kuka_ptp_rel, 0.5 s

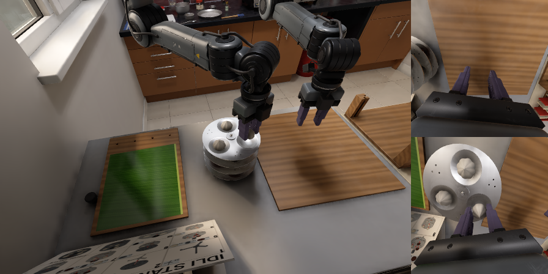R joints 7 -6 -35 84 -14 -93 27, 388 33 173, 0 0 -100, -38 92 0, 32. L joints -10 -1 3 101 -17 -91 1, 369 238 151, 0 1 -100, 24 97 0, 42. Torso joints 719. Base. Camera 755 -148 587, -67 10 -74, 20 98 -5

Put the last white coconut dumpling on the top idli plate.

R: PTP_REL {A1 0.39, A2 0.52, A3 -0.58, A4 -3.07, A5 0.35, A6 3.14, A7 0.18}
R: GRIP(30.8)
